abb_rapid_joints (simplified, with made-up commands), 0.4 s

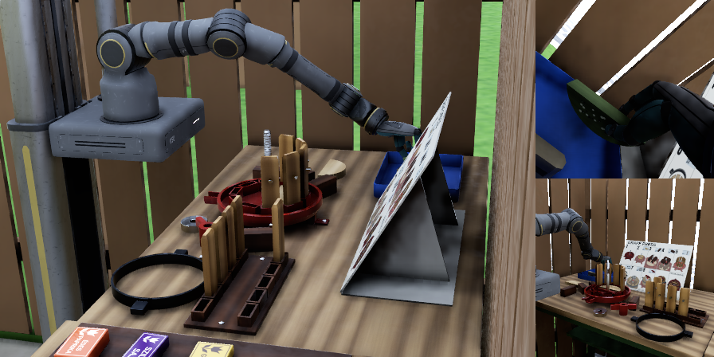R joints 7 75 33 64 49 -39 -64, 725 69 79, 39 -11 -91, 88 -24 41, 7, tips 18 23 105, 17 48 106, 5 38 52. Torso joints 576. Base. Camera 866 -1631 670, -26 90 -35, 96 27 -4
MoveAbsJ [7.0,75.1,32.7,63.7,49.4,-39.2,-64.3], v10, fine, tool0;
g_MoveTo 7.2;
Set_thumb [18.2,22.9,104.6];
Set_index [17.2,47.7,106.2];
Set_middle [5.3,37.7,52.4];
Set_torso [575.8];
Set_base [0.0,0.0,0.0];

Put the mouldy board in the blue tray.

MoveAbsJ [6.4,76.8,32.3,62.3,48.4,-39.0,-63.5], v20, fine, tool0;
g_MoveTo 0.0;
Set_thumb [18.2,40.9,98.6];
Set_index [16.7,29.9,98.1];
Set_middle [5.2,37.8,52.3];
Set_base [0.1,0.2,0.0];
